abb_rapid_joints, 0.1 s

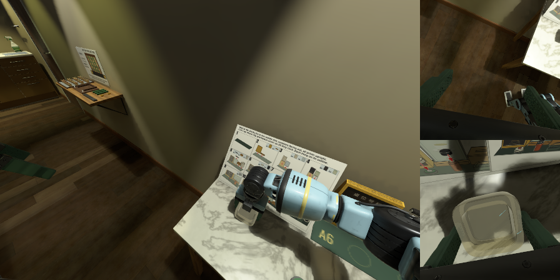R joints 81 24 -86 84 64 -80 88, 488 -109 16, 0 0 -100, -45 -89 0, 84. L joints 145 99 -92 130 -78 94 -166, 343 421 393, 39 -15 -91, -35 -94 1, 110. Torso joints 461. Base. Camera 165 10 633, 78 9 -62, 12 -99 0
T_ROB_R: MoveAbsJ [80.8,24.0,-86.1,84.4,64.3,-79.8,88.4], vmax, fine, tool0;
T_ROB_R: g_MoveTo 84.5;
T_ROB_L: MoveAbsJ [144.6,98.5,-92.0,129.7,-77.9,93.9,-166.0], vmax, fine, tool0;
T_ROB_L: g_MoveTo 110.0;
Set_torso [461.4];
Set_base [0.0,0.0,0.0];

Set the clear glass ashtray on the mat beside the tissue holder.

T_ROB_R: MoveAbsJ [81.0,24.4,-85.9,85.3,64.5,-80.2,88.7], vmax, fine, tool0;
T_ROB_R: g_MoveTo 74.5;
Set_base [0.1,0.0,0.0];
